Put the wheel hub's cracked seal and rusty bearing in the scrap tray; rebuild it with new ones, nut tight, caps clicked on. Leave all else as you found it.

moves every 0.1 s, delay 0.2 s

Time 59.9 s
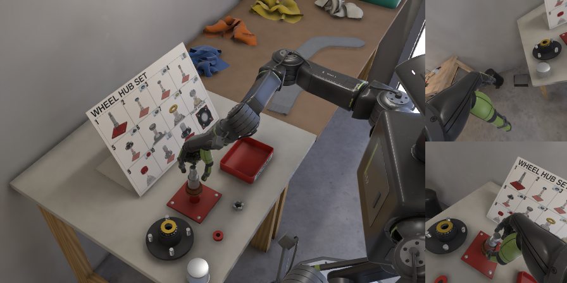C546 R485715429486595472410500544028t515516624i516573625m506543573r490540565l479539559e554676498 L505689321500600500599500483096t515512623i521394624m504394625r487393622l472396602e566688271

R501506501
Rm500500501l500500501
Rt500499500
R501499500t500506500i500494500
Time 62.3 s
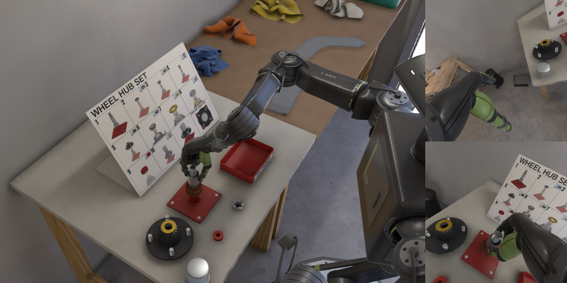C546 R485710429486595472410500544015t515526624i515567626m507544564r490542557l478541552e554674498 L505689321500600500599500483096t515512623i521394624m504394625r487393622l472396602e566688271

R502455501
R501457501
R502468503
R504485509500502500500
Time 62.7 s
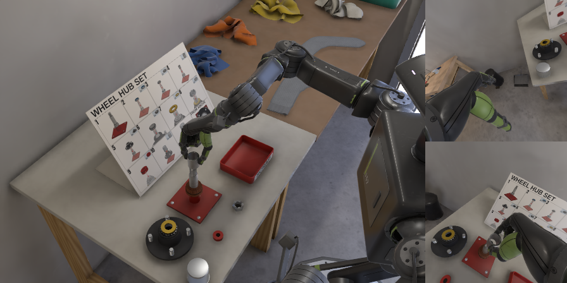C546 R485694430486595472410500544015t515526624i515566626m507545563r490542556l478541551e554665497 L505689321500600500599500483096t515512623i521394624m504394625r487393622l472396602e566688271

R505506516500504500500
R507524521500506500500
R508536524500507500500
R508539524500507500500
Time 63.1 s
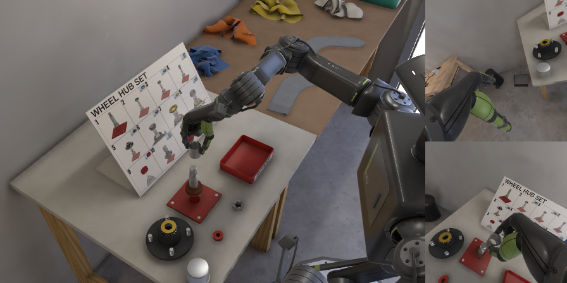C546 R487695435485595473413500549015t515526624i515566626m507545563r490542556l478541551e556666500 L505689321500600500599500483096t515512623i521394624m504394625r487393622l472396602e566688271

R508540523500507500500
R508541523500507500500
R508540524500507500500
R507539524500507500500
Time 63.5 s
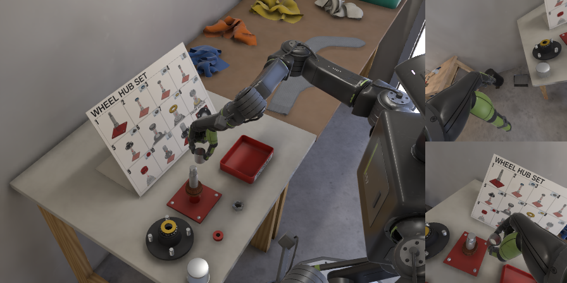C546 R490715447482595475419500559015t515526624i515566626m507545563r490542556l478541551e562675507 L505689321500600500599500483096t515512623i521394624m504394625r487393622l472396602e566688271

R507538521500506500500
R506535516500505501500
R504529510
R502522504500501500500
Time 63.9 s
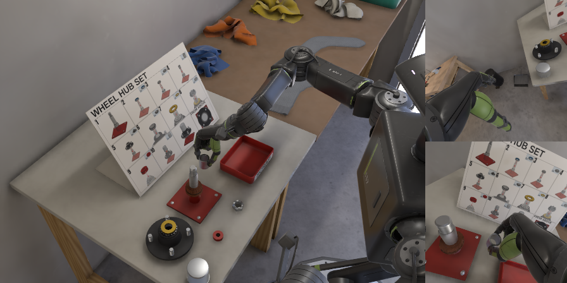C546 R493730454480595477424500565015t515526624i515566626m507545563r490542556l478541551e567683512 L505689321500600500599500483096t515512623i521394624m504394625r487393622l472396602e566688271

R501516501
R500511500
R501507501
R501502501
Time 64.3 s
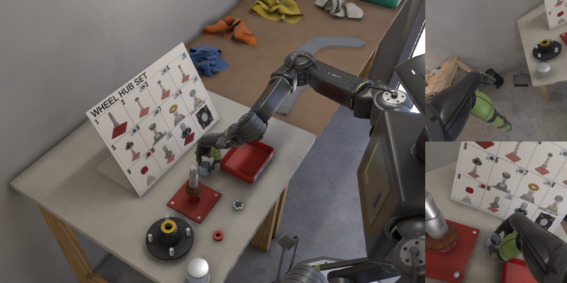C546 R493739455480595477425500566015t515526624i515566626m507545563r490542556l478541551e568686512 L505689321500600500599500483096t515512623i521394624m504394625r487393622l472396602e566688271

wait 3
R501500501
hold
hold
Rt500508498i501492498
Rt499500500i500500501
R501500501t500498500i500502500
Rt500496500i500504500
Rt500491500i500511499m500500502r500499502l500499502
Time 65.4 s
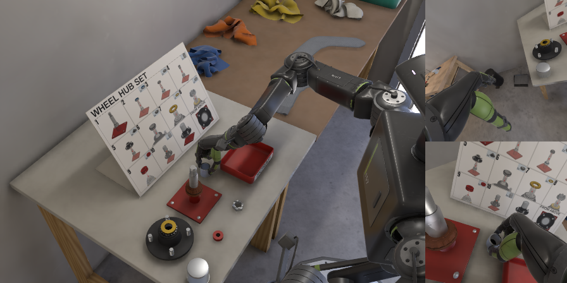C546 R493739455480595477425500566018t514524625i515568626m507545563r490542556l478541551e568687512 L505689321500600500599500483096t515512623i521394624m504394625r487393622l472396602e566688271

Ri500510499m500500506r500499506l500499504
R501499500t500496500i500505500m500498507r500500505l500499503
Rm500499507r500500503l501499505
R500493498t500494500i500506500m500500505r500500502
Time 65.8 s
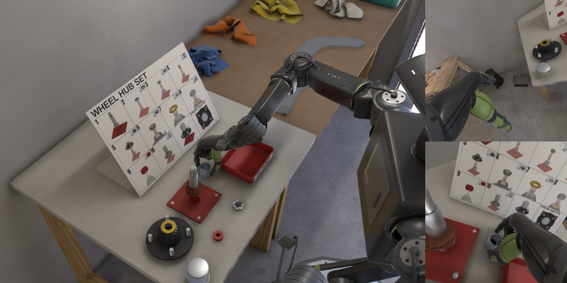C546 R493740455480595477425500566030t514516625i515578625m507544569r490541561l478540555e568687512 L505689321500600500599500483096t515512623i521394624m504394625r487393622l472396602e566688271

R499483494499498500500r500500502l501499504
R496474484499495500500r500500502l500500502
R492470471500491500500t501498500m500500501r500500502
R490470463500489500500r500500502
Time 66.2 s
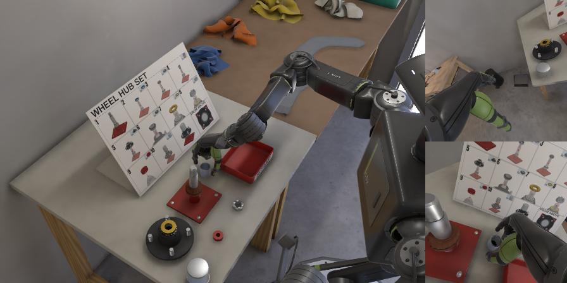C546 R492734452481595476422500563038t514511625i515583625m507544573r490541563l479539559e566685511 L505689321500600500599500483096t515512623i521394624m504394625r487393622l472396602e566688271

R489472460500488500500
R489478463500489500500r500499501
R492488469500491500500r500499501
R495499480500494501500
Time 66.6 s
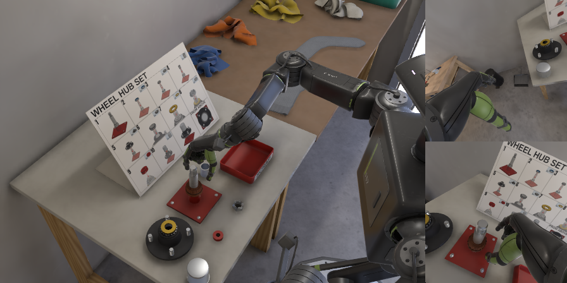C546 R486722433486595473412500548039t515510625i515583625m507544574r490540565l478539559e556679502 L505689321500600500599500483096t515512623i521394624m504394625r487393622l472396602e566688271

R498508492499497501500
R501513500
R501513501
R501508501
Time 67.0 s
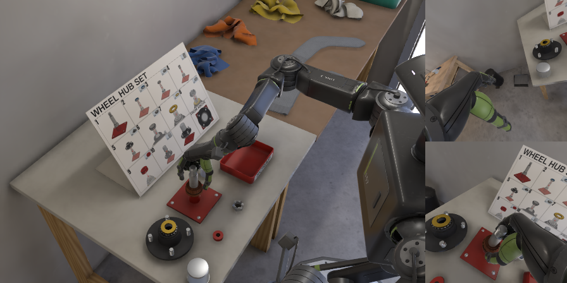C546 R485725430486595472410500544039t515510625i515583625m507544574r490540566l478539559e554681499 L505689321500600500599500483096t515512623i521394624m504394625r487393622l472396602e566688271

R501503501
hold
hold
Rt500504500i501495500
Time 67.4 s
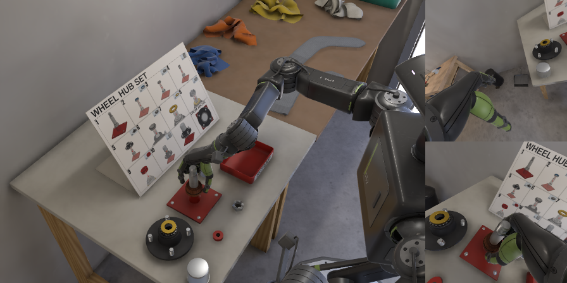C546 R485727430486595472410500544039t515510625i515583625m507544574r490540566l478539559e554682499 L505689321500600500599500483096t515512623i521394624m504394625r487393622l472396602e566688271

hold
Ri500495500
Rt500503500i500495500
Rt500504500i500495500
Ri500495500
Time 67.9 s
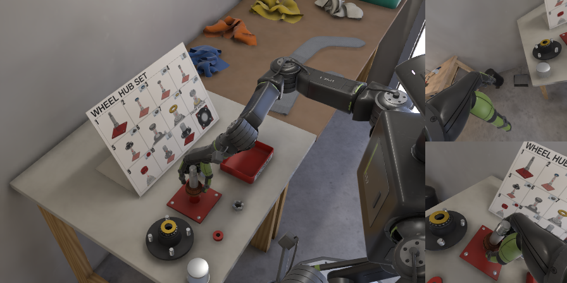C546 R485727430486595472410500544032t515514625i515577625m507544574r490540566l478539559e554682499 L505689321500600500599500483096t515512623i521394624m504394625r487393622l472396602e566688271

Rt500504500i500495500
Rt500502500i500498500
Rt500508499i501493499m500500498r500501498l501500499
Rt500513498i501487498m500500497r500500497l501500497
Rt501514497i502486497m500500497
Rt501516497i502484496m500500497r500500497l501500497
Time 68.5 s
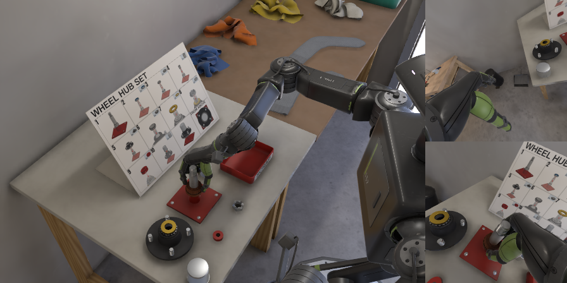C546 R485727430486595472410500544027t515517625i515574626m507544572r490540564l479539558e554682499 L505689321500600500599500483096t515512623i521394624m504394625r487393622l472396602e566688271

Rm500500497r500500497
Rm500500497l500500498
Ri501485497m500500497r500500497l500500498
R501496500
R501491500m500500497r500501497l500501498
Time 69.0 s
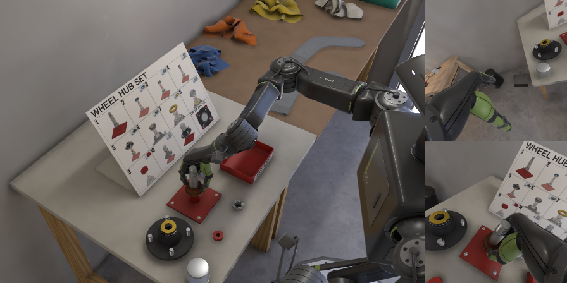C546 R485727430486595472410500544026t515518624i516573625m507544568r490540561l479540555e554682499 L505689321500600500599500483096t515512623i521394624m504394625r487393622l472396602e566688271

R501481501
R502471501m500500497l500501498
R502462501m500501498r500501499
R502457501
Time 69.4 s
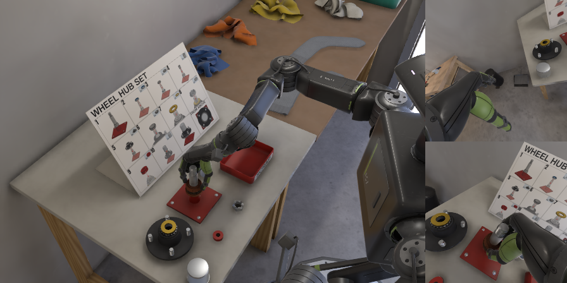C546 R485722430486595472410500544026t515518624i515573625m507544565r490541558l479541552e554679499 L505689321500600500599500483096t515512623i521394624m504394625r487393622l472396602e566688271

R502456501
R502458501i502484497r499501499l500501499
R505467504501499500500
R510481508501497500500
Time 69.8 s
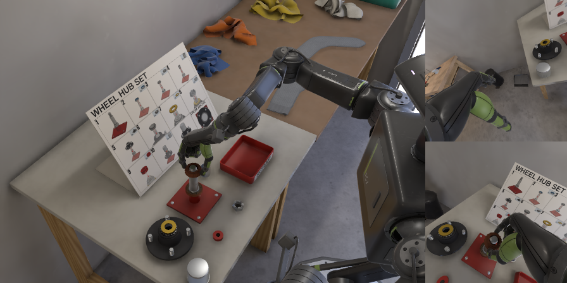C546 R485704430486595472410500544026t515518624i515573625m507545563r490541557l478541551e554670498 L505689321500600500599500483096t515512623i521394624m504394625r487393622l472396602e566688271

R518499515500495500500
R527517522499493500500
R532528527500492500500e533515536
R533531528500491500500
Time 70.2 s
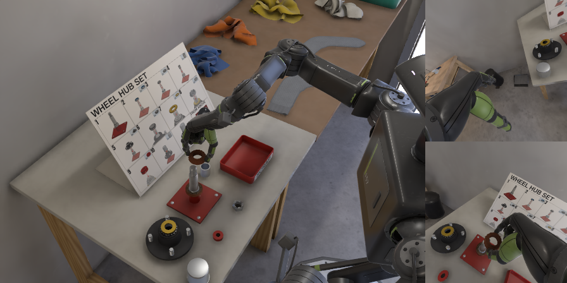C546 R491699434488595472408500539026t515518624i515573626m507545563r490542556l478542551e560670506 L505689321500600500599500483096t515512623i521394624m504394625r487393622l472396602e566688271

R533532526500491499500
R533532526500491499500
R532532526500491500500
R533532526500491500500
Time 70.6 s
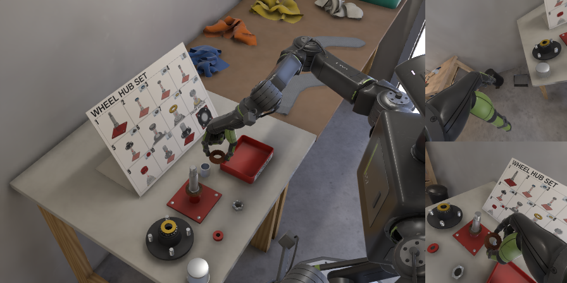C546 R505714445492595470404500527026t515518624i515573626m507545563r490542556l478542551e577677519 L505689321500600500599500483096t515512623i521394624m504394625r487393622l472396602e566688271

R531530525500491500500
R528527522499492499500
R520518516499495499500
R509508507500498500500
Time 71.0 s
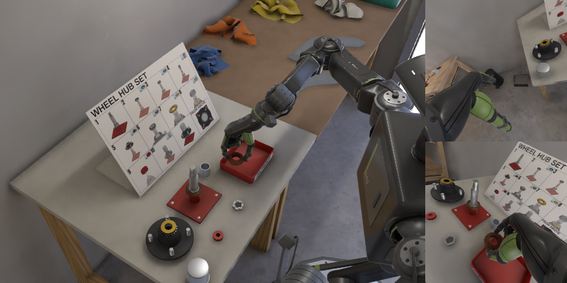C546 R520729457496595469401500512026t515518624i515573626m507545563r490542556l478542551e598681527 L505689321500600500599500483096t515512623i521394624m504394625r487393622l472396602e566688271

hold
R500499500
hold
R500502501
